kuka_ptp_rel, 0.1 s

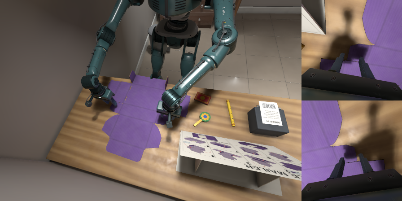R joints 63 16 -48 43 54 -90 15, 616 -213 33, -1 10 -99, 2 -99 -10, 45. L joints 82 15 -104 48 100 -70 34, 603 130 33, 0 -9 -100, 3 -100 9, 45. Torso joints 418. Base. Camera 856 221 726, -40 -27 -88, -33 93 -13

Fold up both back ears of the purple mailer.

R: PTP_REL {A1 -2.56, A2 3.97, A3 0.84, A4 7.79, A5 0.63, A6 -2.33, A7 2.23}
L: PTP_REL {A1 1.10, A2 4.64, A3 -0.48, A4 8.00, A5 -1.21, A6 0.77, A7 3.39}
